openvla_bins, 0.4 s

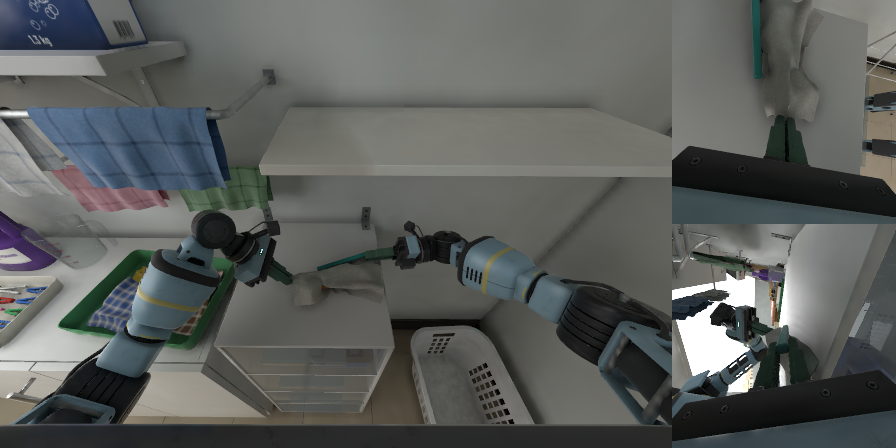R 93 88 616, -99 12 4, 9 44 89, 13. L -121 134 552, 57 60 56, -1 68 -73, 2. Base. Head 0 43. Camera 1397, 0 -73 -68

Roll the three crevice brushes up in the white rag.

127 128 127 128 128 128 0 128 128 128 128 128 128 0 128 128 128 128 128
